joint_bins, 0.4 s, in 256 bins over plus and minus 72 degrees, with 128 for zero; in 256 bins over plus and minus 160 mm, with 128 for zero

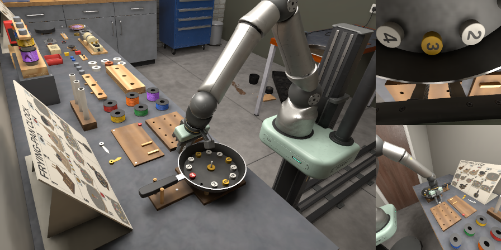R joints 16 29 17 112 -40 46 -64, 515 -92 16, 2 -34 -94, 100 6 0, 30. Torso joints 451. Camera 915 482 600, -48 -67 -57, -84 54 6

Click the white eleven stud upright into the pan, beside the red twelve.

128 127 128 128 129 129 127 0 128
